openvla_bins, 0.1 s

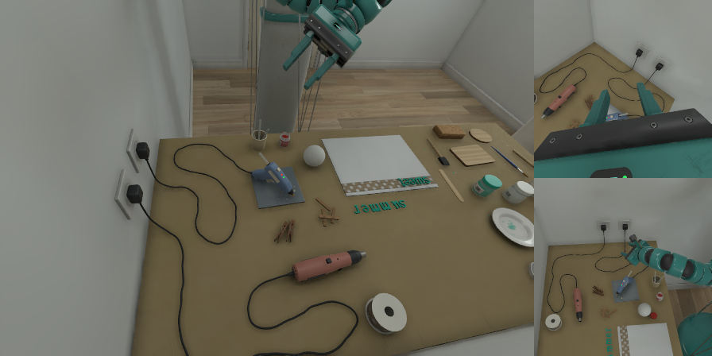R 66 -216 518, -68 73 11, -73 -68 2, 48. Camera 658, 9 -63 -77

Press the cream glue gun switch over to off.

127 131 133 128 128 128 112
